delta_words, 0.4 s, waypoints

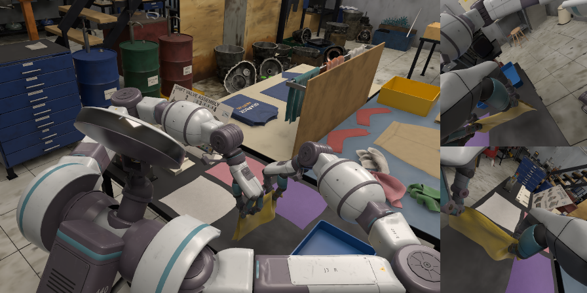R 234 777 916, 0 100 0, -74 0 67, 0, tips 22 47 153, 31 64 155, 6 60 153. L 120 747 786, 0 100 -1, -74 1 68, 0, tips 19 -48 154, 30 -61 154, 3 -60 154. Base. Camera 941, 3 53 85, 100 -5 0

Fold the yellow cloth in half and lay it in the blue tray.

R right 4 near 1 ccw 1t504535484i497474488m501492495 L right 4 near 1 tipaway 0t507464484i498522489m503511494 B500500500
